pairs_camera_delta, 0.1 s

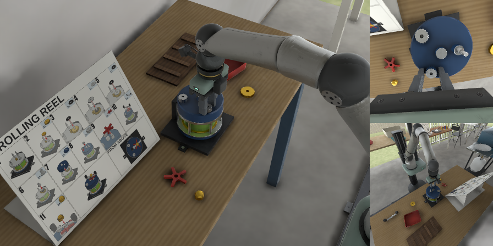R 62 -47 1290, -1 68 73, 61 -58 54, 32. Camera 1056, 1 -68 -74

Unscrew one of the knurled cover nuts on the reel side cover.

position x=+0 y=+0 z=+0 rotation rx=+0.0 ry=+0.6 rz=+0.6
